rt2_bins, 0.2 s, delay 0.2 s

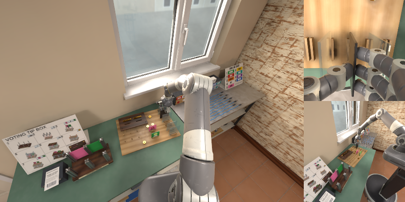R 730 -92 130, 11 2 -99, 98 19 11, 0, tips 0 -12 175, 30 9 178, 0 9 177, -30 9 178. Base. Camera 21 144 962, 71 -11 -70, -15 -99 0

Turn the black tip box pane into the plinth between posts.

0 128 128 137 128 128 128 255 128 128 128 128 128 128 128 128 128 128 128 128 128 128 128
